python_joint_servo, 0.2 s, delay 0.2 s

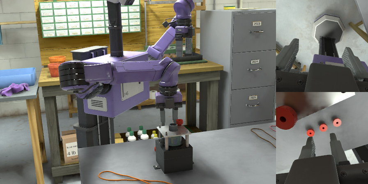R joints 129 59 62 122 -39 -103 148, 419 -217 108, 1 0 -100, -85 -52 -1, 34. L joints 153 47 74 112 94 130 -161, 325 152 322, 0 0 -100, 0 -100 0, 94. Torso joints 683. Base. Camera 919 -1253 550, -50 82 -26, 86 51 -4
right.servo_j([2.248, 1.032, 1.074, 2.127, -0.687, -1.792, 2.578])
right.gripper.move(0.034)
left.servo_j([2.670, 0.814, 1.298, 1.962, 1.643, 2.266, -2.809])
left.gripper.move(0.094)
torso.move(0.683)
base.move(0.000, 0.000, 0.000)

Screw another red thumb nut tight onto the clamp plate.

right.servo_j([2.084, 1.050, 1.073, 2.180, -0.894, -1.671, 2.365])
left.servo_j([2.669, 0.816, 1.299, 1.965, 1.643, 2.265, -2.807])
